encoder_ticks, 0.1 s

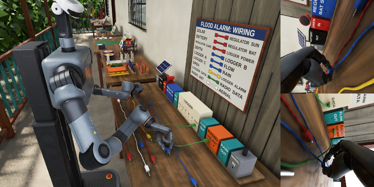R joints 19 43 -61 111 -23 -99 58, 496 -236 850, 8 -67 -74, 98 -9 19, 1, tips 15 34 123, 25 60 125, 6 44 69, -13 41 61. L joints -18 29 -21 117 -42 -83 40, 410 398 851, -10 67 -74, -92 -35 -19, 1, tips 14 -33 123, 24 -58 125, 6 -44 69, -13 -41 61. Torso joints 675. Base. Camera 289 -891 1499, 10 89 -45, 99 -12 -1
2265,2532,1354,3307,1792,917,2706,1,15,34,123,25,60,125,6,44,69,-13,41,61,1842,2376,1806,3380,1567,1103,2505,1,14,-33,123,24,-58,125,6,-44,69,-13,-41,61,675,0,0,2048

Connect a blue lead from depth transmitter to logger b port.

2278,2534,1355,3326,1803,897,2695,0,18,38,122,25,55,123,6,44,66,-13,41,59,1848,2373,1808,3401,1571,1084,2484,0,18,-39,122,23,-51,123,6,-44,66,-13,-41,59,676,0,0,2048
